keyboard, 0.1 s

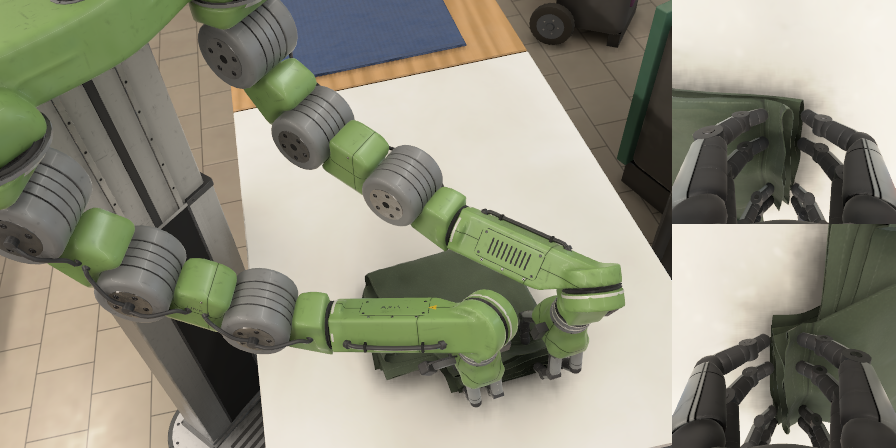R 98 1028 537, 1 98 22, -27 -21 94, 28, tips 18 -22 145, 18 22 145, -18 21 145, -18 -20 144. L 220 1029 575, -13 98 18, 27 21 -94, 36, tips 19 26 145, 18 -26 145, -18 -26 145, -18 24 145. Base. Camera 1064, -10 75 65, 99 13 0

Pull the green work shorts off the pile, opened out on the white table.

R> s1 x5 index 0 -1 0 ring 0 1 0 L> s1 x36 thumb 0 -7 -3 index 0 8 -5 middle 0 8 -5 ring 0 -8 -5
